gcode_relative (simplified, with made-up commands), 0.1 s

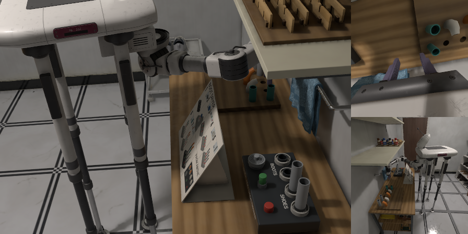R 722 -14 203, 0 0 -100, 20 98 0, 53. Base. Camera 47 -1393 1091, 15 80 -58, 97 -23 -7

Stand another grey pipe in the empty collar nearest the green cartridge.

G91 G1 X7.2 Y22.6 Z-1.3
